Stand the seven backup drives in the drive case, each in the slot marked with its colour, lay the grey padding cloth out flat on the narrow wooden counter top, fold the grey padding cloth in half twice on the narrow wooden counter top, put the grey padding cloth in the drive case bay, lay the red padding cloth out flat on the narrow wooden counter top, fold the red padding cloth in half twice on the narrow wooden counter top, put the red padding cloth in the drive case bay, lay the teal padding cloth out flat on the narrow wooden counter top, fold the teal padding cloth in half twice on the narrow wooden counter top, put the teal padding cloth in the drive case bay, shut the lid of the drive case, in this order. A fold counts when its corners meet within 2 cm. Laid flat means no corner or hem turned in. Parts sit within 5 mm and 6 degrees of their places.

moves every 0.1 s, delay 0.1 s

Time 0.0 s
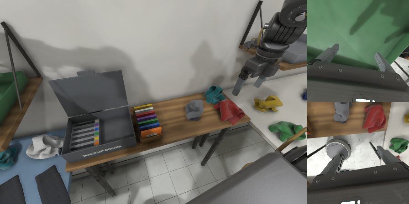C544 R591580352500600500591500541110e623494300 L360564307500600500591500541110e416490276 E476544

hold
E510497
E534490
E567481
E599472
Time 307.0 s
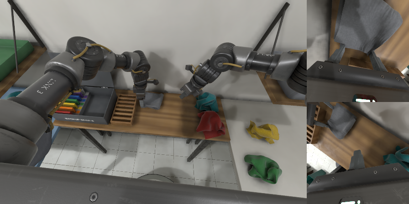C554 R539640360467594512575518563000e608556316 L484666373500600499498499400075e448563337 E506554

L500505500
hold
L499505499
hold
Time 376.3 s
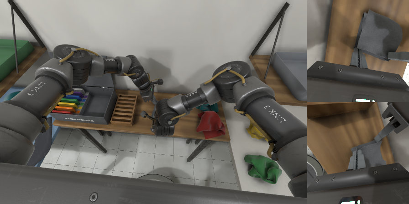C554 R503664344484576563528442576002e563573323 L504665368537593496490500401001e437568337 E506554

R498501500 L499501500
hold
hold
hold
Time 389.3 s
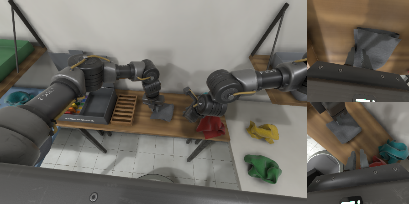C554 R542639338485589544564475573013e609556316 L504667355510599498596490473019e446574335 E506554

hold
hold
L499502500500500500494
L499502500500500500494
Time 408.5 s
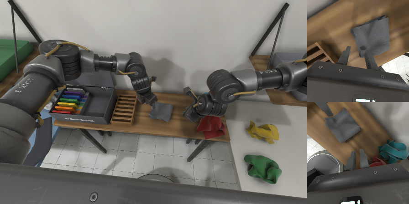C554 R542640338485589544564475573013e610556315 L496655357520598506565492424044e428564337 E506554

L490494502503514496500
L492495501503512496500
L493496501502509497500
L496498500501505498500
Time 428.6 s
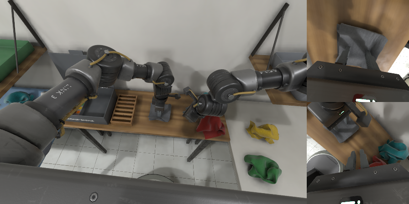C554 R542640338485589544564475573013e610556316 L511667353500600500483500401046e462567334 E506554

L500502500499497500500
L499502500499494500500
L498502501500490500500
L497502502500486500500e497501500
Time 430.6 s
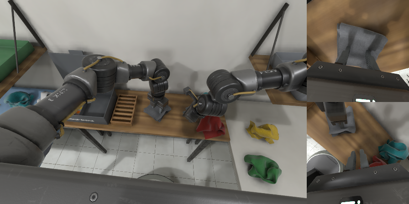C554 R542640338485589544564475573013e609556316 L507667357500600500576500435046e457574333 E506554

L496502502500481500500
L496502502499481500500
L497502502499481500500
L497502502500481500500
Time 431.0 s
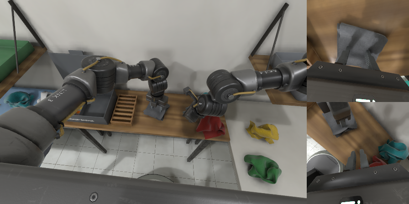C554 R542640338485589544564475573013e609556316 L506667358500600500592500460046e457575333 E506554

L497502502500482500500
L497502502500483500500
L497502502500487500500
L498502501500491500500
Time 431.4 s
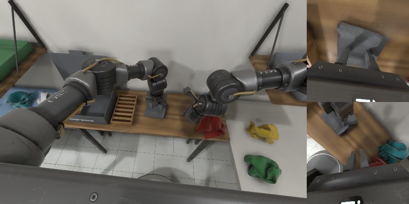C554 R542640338485589544564475573013e609556316 L505667359500600500598500480046e456577333 E506554

hold
hold
hold
B496500500
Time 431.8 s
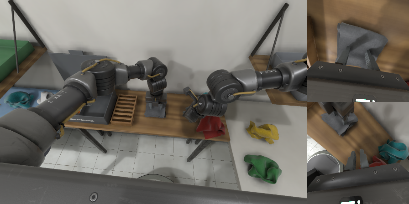C554 R542640338485589544564475573013e609556316 L505667359499600500599501488046e456577333 E506554

B485500500
B469500500
B456500500
L499501492500499499500 B449500499
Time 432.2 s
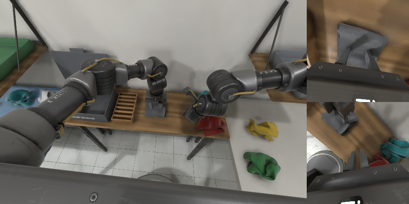C555 R542640337485589543564476573013e609556313 L505667359499600500599501488046e456576330 E506554

B448500499
B453500500
B464500500
B479500500
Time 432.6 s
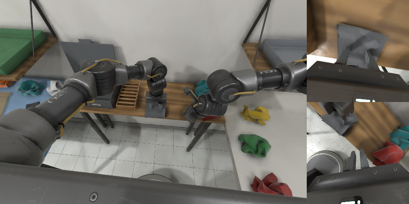C554 R542639338485588544564475573013e610556317 L505667360500600501599500489046e456577335 E506555

hold
hold
hold
hold
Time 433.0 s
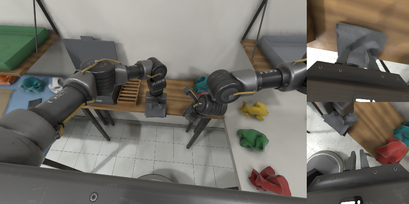C554 R542640338485589544564475573013e609556316 L505667359500600500599500489046e455577333 E506555

hold
hold
hold
hold
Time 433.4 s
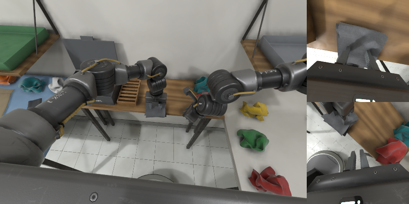C554 R542640338485589544564475573013e609556316 L505667360500600500599500489046e456577333 E506555

hold
hold
L500496500
L500491500
L500485500
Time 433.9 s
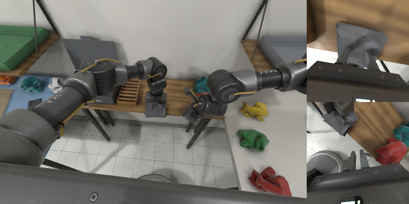C554 R542640338485589544564475573013e609556316 L505667359500600500599500489046e455577333 E506554

L500482500500501500500e497485505
L499484499502505501500
L499488497504508501503
L499493496505512502500e495490503
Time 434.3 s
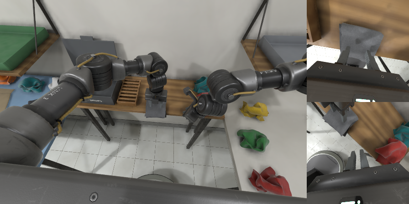C554 R542640338485589544564475573013e610556315 L505660359500600501599500486046e454572335 E506554

L500496497506514502500e497488503
L499497497507515502500e497489503
L499497496507516502500
L499497496507516502500
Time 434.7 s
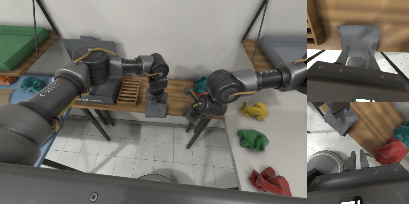C554 R542640338485589544564475573013e610556315 L505658358498600510595505469049e452568336 E506554

L500498496507516502500
L500497496507515502500
L500497496507515502503
L500497496507516502500
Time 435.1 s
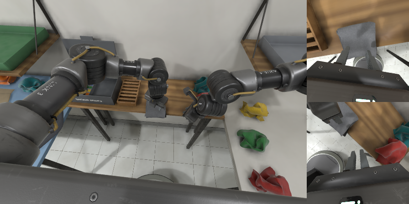C554 R542640338485589544564475573013e610556315 L504657356499598521584513447049e450566337 E506554

L500497496507516502500
L499497496507515502500
L499498496507515503500
L499499495508515504500
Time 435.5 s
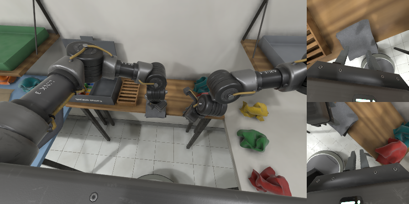C554 R542640338485589544564475573013e610556315 L504656355501595530571520433052e448565337 E506554

L500501494508514505500e509497499
L500502494509513507500e514496499
L500503494509512507500
L500503493510512507500
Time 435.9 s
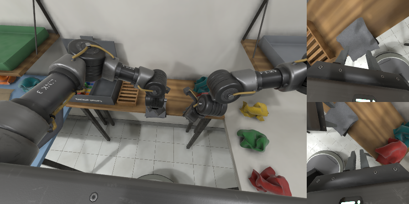C554 R542640338485589544564475573013e610556315 L504656353502591540555533423052e451564337 E506554

L499503493510512508500
L500503493510513508500
L500503493509512508500e523498495
L500503493509512507500e527494493
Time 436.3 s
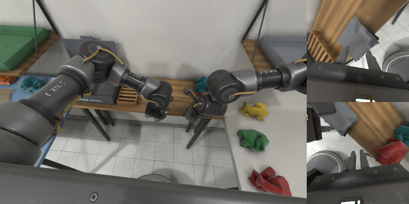C554 R542640338485589544564475573013e610556315 L504657350501585553537549421052e458565335 E506554

L500502493510512507500e526497493
L500503493510512507500e523504492
L500503492510512508500
L500503493509512508500
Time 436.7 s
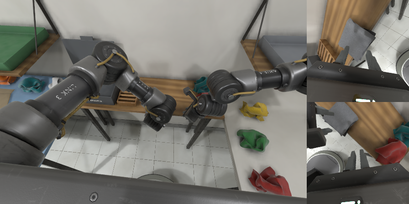C554 R542640338485589544564475573013e609556316 L504659347502577563517562424052e467564333 E506554

L500503493509512508500
L500505495508511506500
L501507497506508505500
L501509502504505503500
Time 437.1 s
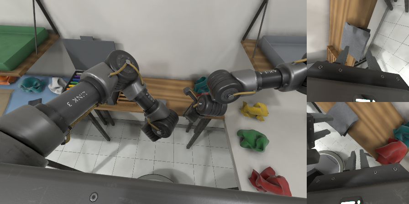C554 R542640338485589544564475573013e609556316 L504660344506569572498572431052e475569329 E506554

L501512506
L500514508e487514501
L500513508e480517503
L500511506e483514502
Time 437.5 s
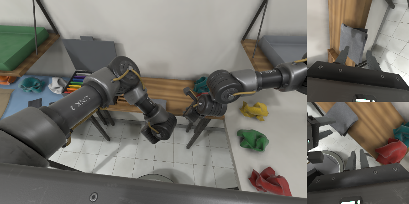C554 R542640338485589544564475573013e609556316 L504665346508567574493574434052e474573328 E506554

L500507505e489508501
L500504502e493505500
L500501501e496502500
L500500500500500500500
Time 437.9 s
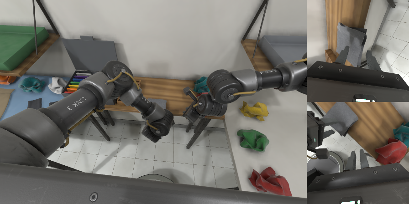C554 R542640338485589544564475573013e610556315 L505668348507567574493574433052e469577329 E506554

hold
hold
L501501501
L501503503e494504501
L500504505e491505502
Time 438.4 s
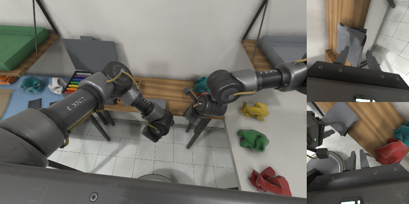C554 R542640338485589544564475573013e610556315 L505669349507567574493574433052e468578329 E506554

L500505507e490504502
L500504508e491502502
L501502508e491501502
L501500508e491500503
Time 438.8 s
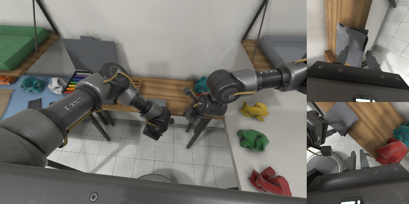C554 R542640338485589544564475573013e610556315 L505670351507567574493574433052e465579329 E506554

L500497507e492499503
L500494504e491500503
L500491502e491500502
L500490501e491501502
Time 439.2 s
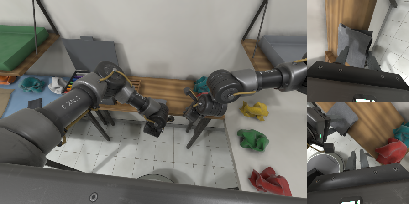C554 R542640338485589544564475573013e609556315 L505669354507567574493574433052e462579331 E506555

L500489501e492501502
L500491501e493501502
L500493502e497499501
L500496501
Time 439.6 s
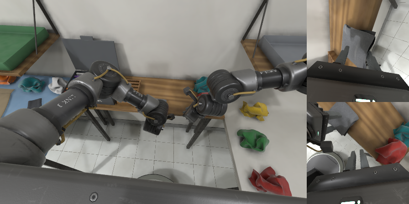C554 R542640338485589544564475573013e609556316 L505665354507567574493574433052e458579331 E506555

L500498500
hold
hold
L500501499500500500490
L500502498500500500480
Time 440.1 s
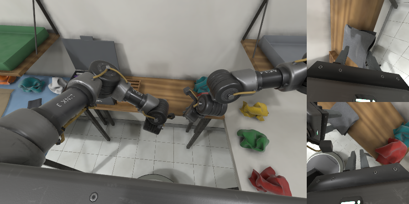C554 R542640338485589544564475573013e609556315 L505664355507567574493574433052e458579332 E506554

L500502497
L500503497500500500482
L500503497
L499503496500500500490
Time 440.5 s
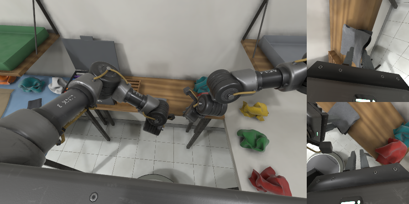C554 R542640338485589544564475573013e609556315 L505665354507567574493574433021e458580331 E506554

L499503496
L499503497500500500497
L500503497
L500502497500500500497
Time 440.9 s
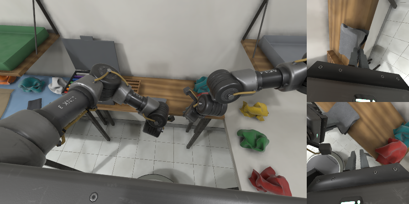C554 R542640338485589544564475573013e609556315 L505666352507567574493574433007e458581331 E506554

hold
L499503498499500500503
hold
hold
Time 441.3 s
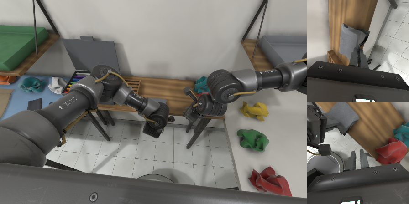C554 R542640338485589544564475573013e609556316 L505666352508566574493575434005e459582330 E506554

hold
L500500500500500500500
hold
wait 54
L500499501499500500500
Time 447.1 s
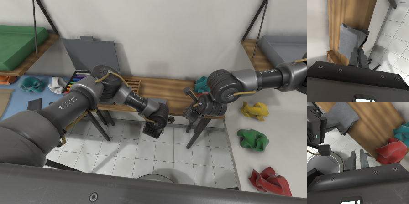C554 R542640338485589544564475573013e609556316 L505667352508567574493575434007e459582330 E506554

L500496502498500500500
L500493504497500500500
L500490506496500501495
L501488506495500501500
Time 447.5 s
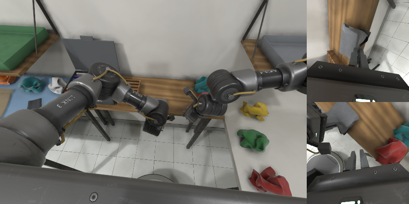C554 R542640338485589544564475573013e610556315 L505664353507569572493572431006e457579332 E506554

L501486507495500500500
L500486507494500500500e493480507
L500485508493500501500
L500484510491500501500
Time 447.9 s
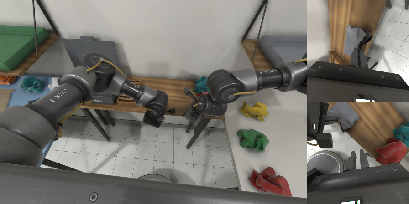C554 R542640338485589544564475573013e610556315 L505659355507574567493567426004e455574334 E506554

L500482512490500501500
L500481513490500501500
L500481512490500501500
L499481511489500501500
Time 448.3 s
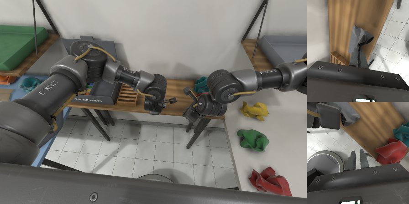C554 R542640338485589544564475573013e610556315 L505652360505583556492556418004e451565337 E506554

L499480512489500501500
L498480512490500501500
L497479513490500501500
L495478513491500501500
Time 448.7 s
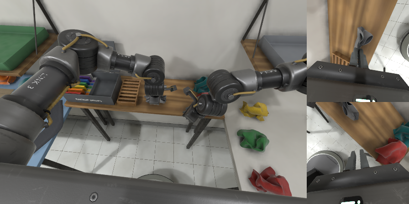C554 R542640338485589544564475573013e610556315 L505644365504590543491544411004e447557338 E506554

L493477513492500501500e493479502
L492476514493500500500e494478500
L492477514492500501500e495483500
L492478513492500501500e497485500
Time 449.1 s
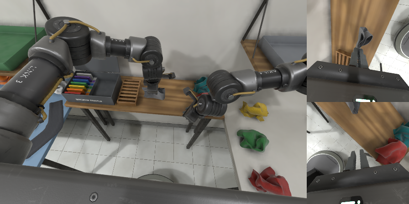C554 R542640338485589544564475573013e609556315 L502635371504594533490533406004e444550339 E506554

L493480512493500501500e500486500
L495484510495500500500e500485499
L496489506497500500500e500487499
hold
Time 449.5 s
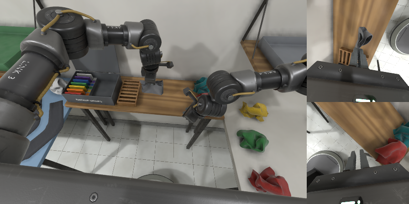C554 R542640338485589544564475573013e610555315 L499628375503597525490525404004e443543339 E506554

L500496502
hold
L500500500
hold
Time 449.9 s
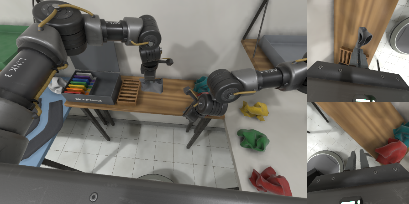C554 R542639338485589544564475573013e609555316 L499626376503597524490524404004e444541339 E506554

hold
hold
hold
hold
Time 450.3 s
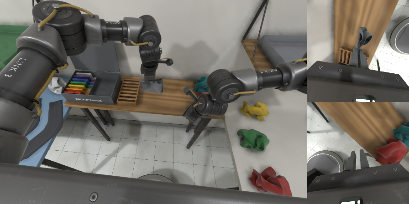C554 R542639338485589544564475573013e610555316 L499626376503597524490524404004e444541339 E506554

hold
hold
hold
hold
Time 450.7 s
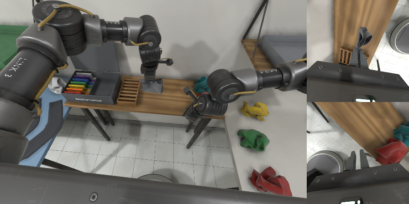C554 R542639338485589544564475573013e609555315 L499626376503597524490524404004e443541339 E506554

hold
hold
hold
hold
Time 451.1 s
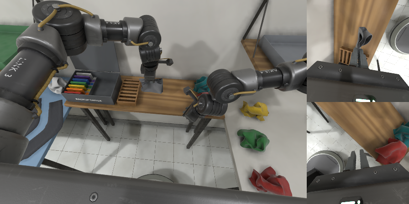C554 R542639338485589544564475573013e609555316 L499626376503597524490524404004e443541339 E506554

hold
hold
L495498502
L488496504
L478492507501500500500
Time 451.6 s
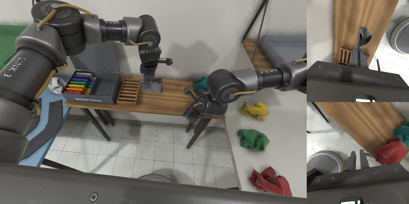C554 R542639338485589544564475573013e609555316 L498626376503597524490524404004e443541339 E506554

L471490510502500500500
L466488512
L465487513502500500500
L464486513502500500500
